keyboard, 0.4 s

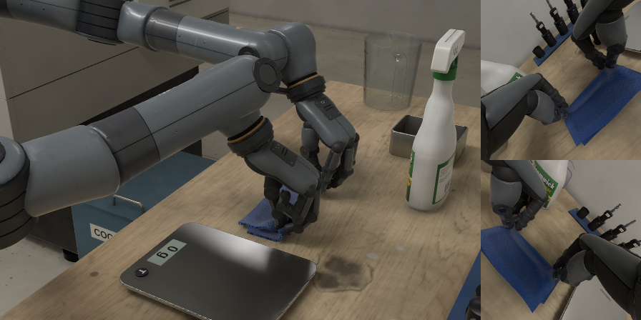R 67 507 797, -6 100 4, 97 6 -25, 0, tips 16 35 124, 24 52 125, 6 49 124, -14 43 56. L 127 507 919, -7 100 2, -75 -7 66, 0, tips 16 -38 124, 24 -53 126, 6 -55 125, -13 -48 121. Camera 536, 0 45 89, 100 1 0

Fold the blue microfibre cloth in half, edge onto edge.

R> z25 thumb -5 -48 18 index 4 40 10 middle 0 33 10 ring 0 -2 8
